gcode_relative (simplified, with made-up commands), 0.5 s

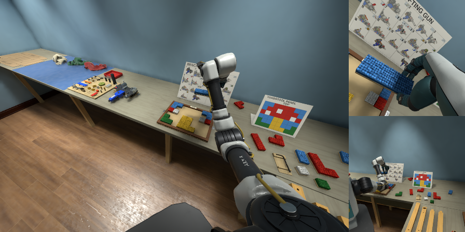R 550 -508 243, 0 0 -100, 68 -73 0, 34, tips 15 22 124, 24 71 125, 6 71 125, -10 43 56, -22 42 51. Base. Head -26 38. Camera 124 -43 600, 64 -34 -69, -43 -90 4

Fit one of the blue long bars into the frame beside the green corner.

G91 G1 X41.6 Y63.9 Z-71.5 A0.0 B-0.1 C-1.2 S19.4
M100 (base) -0.2 0.3 0.0
